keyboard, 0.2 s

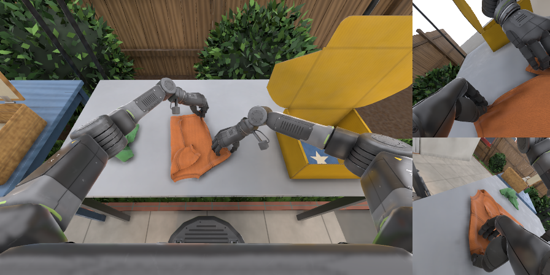R 82 615 348, -3 100 0, -98 -3 -17, 44, tips 15 17 124, 21 76 125, 4 76 125, -13 77 122, -27 79 109. L -20 584 534, 20 98 6, -94 21 -27, 0, tips 14 -41 124, 22 -51 126, 4 -51 126, -12 -48 122, -27 -49 109. Base. Head 0 54. Camera 630, 0 82 57, 100 0 0

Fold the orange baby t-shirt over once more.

R> a2 s1 x9 thumb -1 3 0 index 0 -3 0 middle 0 -4 0 ring 0 -4 0 little 0 -4 0
